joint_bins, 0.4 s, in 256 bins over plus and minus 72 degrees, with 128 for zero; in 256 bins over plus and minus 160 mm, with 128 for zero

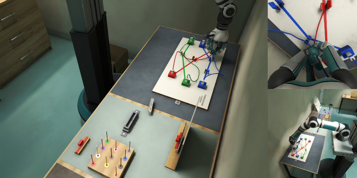R joints -2 71 72 -12 40 -67, 677 -12 836, -3 -13 -99, 21 97 -13, 19, tips 0 29 98, 8 0 143, 6 -10 116, -5 -11 115, -8 1 143. Torso joints 839. Base. Camera 511 -1080 1582, -19 65 -73, 96 28 -1

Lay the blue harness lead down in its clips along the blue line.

129 131 125 129 130 139 38 128 128 128 128 128 128 128 128 128 128 128 128 128 128 128 128 128 128 128
